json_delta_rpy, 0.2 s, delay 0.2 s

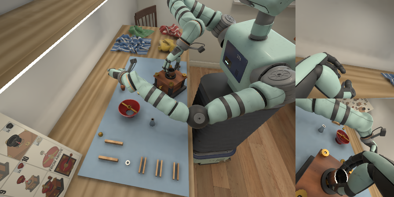R 424 -15 142, -1 -4 -100, 93 36 -3, 32, tips 13 17 104, 20 61 105, 6 61 106. L 695 -58 131, -9 -90 -43, -99 10 0, 10, tips 14 -23 90, 15 -55 92, 5 -36 63. Camera 598 555 594, -6 -65 -76, -100 9 0

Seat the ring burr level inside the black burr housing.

{"right": {"position": {"x": -0.6, "y": 0.1, "z": -4.1}, "rotation": {"roll": -0.1, "pitch": -0.8, "yaw": 0.2}, "grip": 0.21}, "left": {"grip": 0.12}}
